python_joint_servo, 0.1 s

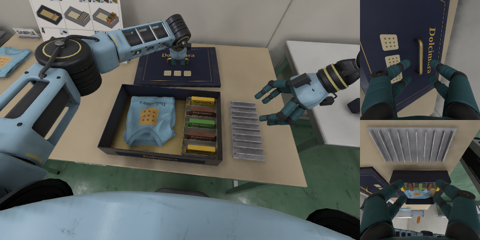R joints 88 83 -85 121 -62 73 35, 390 -217 171, 0 54 -84, -100 -1 0, 60, tips 18 -38 131, 19 38 131, -19 38 131, -19 -38 131. L joints 86 9 -97 54 -119 60 59, 705 69 88, 57 4 -82, 82 6 57, 36, tips 18 26 131, 19 -26 131, -19 -26 131, -19 26 131. Torso joints 653. Base. Head 6 60. Camera 120 5 536, 49 5 -87, 10 -100 0
right.servo_j([1.534, 1.441, -1.477, 2.120, -1.088, 1.270, 0.613])
right.gripper.move(0.060)
right.move_thumb(0.018, -0.038, 0.131)
right.move_index(0.019, 0.038, 0.131)
right.move_middle(-0.019, 0.038, 0.131)
right.move_ring(-0.019, -0.038, 0.131)
left.servo_j([1.496, 0.164, -1.697, 0.946, -2.074, 1.050, 1.036])
left.gripper.move(0.036)
left.move_thumb(0.018, 0.026, 0.131)
left.move_index(0.019, -0.026, 0.131)
left.move_middle(-0.019, -0.026, 0.131)
left.move_ring(-0.019, 0.026, 0.131)
torso.move(0.653)
base.move(0.000, 0.000, 0.000)
head.move(0.099, 1.049)

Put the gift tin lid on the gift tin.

left.servo_j([1.484, 0.144, -1.697, 0.901, -2.070, 1.032, 1.016])
left.gripper.move(0.029)
left.move_thumb(0.018, 0.022, 0.130)
left.move_index(0.019, -0.019, 0.130)
left.move_middle(-0.019, -0.019, 0.130)
left.move_ring(-0.019, 0.019, 0.130)
